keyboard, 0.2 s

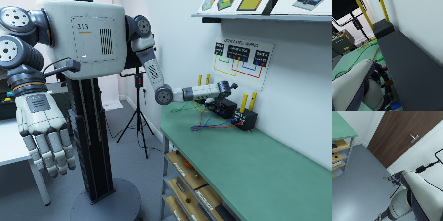R -229 284 338, 0 100 0, 67 0 -75, 96, tips 15 -12 123, 21 106 124, 4 106 125, -13 107 122, -28 104 102. L 332 516 1057, 24 97 9, 47 -4 -88, 0, tips 17 -36 106, 19 -58 108, 6 -43 65, -10 -41 57, -21 -41 52. Base. Camera 546, 2 45 90, 100 -5 0

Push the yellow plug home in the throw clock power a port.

L> d6 w3 q1 middle 0 -1 -2 ring -1 -1 0 little 0 -1 -2
